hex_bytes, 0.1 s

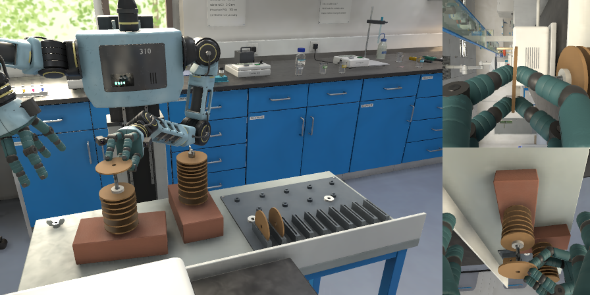R -363 310 653, 37 93 5, -14 0 99, 112, tips 19 -66 131, 19 66 131, -19 66 131, -19 -66 131. L -227 332 703, -4 0 -100, 0 100 0, 0, tips 18 5 129, 19 -8 130, -19 -10 130, -19 4 130. Base. Camera 534, 0 39 92, 100 0 0

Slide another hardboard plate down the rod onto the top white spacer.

8008008008008008000008008008008008008008008008008008008007FB816804800800800FFF800800800800800800800800800800800800800800800
